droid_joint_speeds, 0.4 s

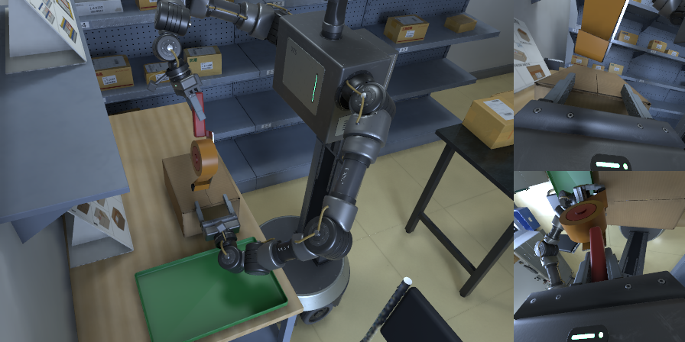R joints 109 17 -91 94 -66 37 -5, 475 -3 405, -26 45 -86, 1 -88 -47, 22. L joints 46 36 -94 72 20 65 -119, 484 104 140, -7 -98 20, -100 7 0, 84. Torso joints 819. Base. Camera 807 938 1123, -36 -63 -68, -89 45 6

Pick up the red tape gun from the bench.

[0.12, -0.66, -0.35, -0.81, -0.13, 0.57, -0.12, 1.00, 0.01, 0.00, -0.01, 0.02, -0.01, -0.03, 0.00, 0.23, -0.003, 0.000, 0.000, 0.000]
